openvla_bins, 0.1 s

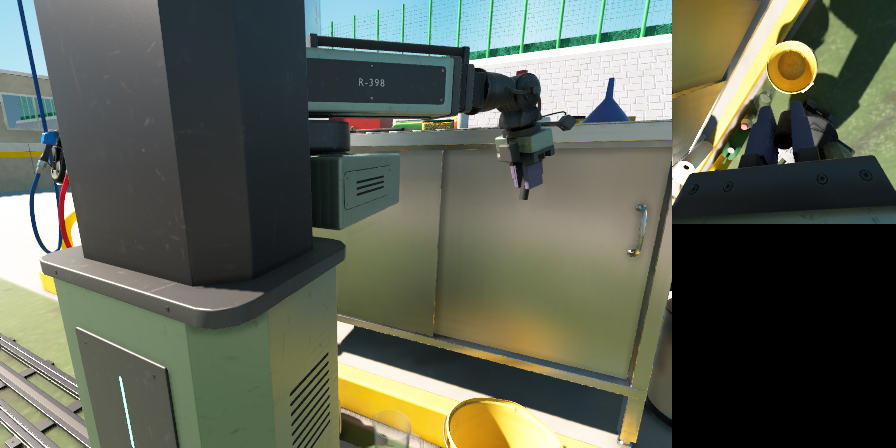R 414 -94 709, 30 90 30, 30 21 -93, 16. Base. Camera 848, -2 -97 -22

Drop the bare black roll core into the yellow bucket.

128 136 130 128 128 128 35 128 128 128
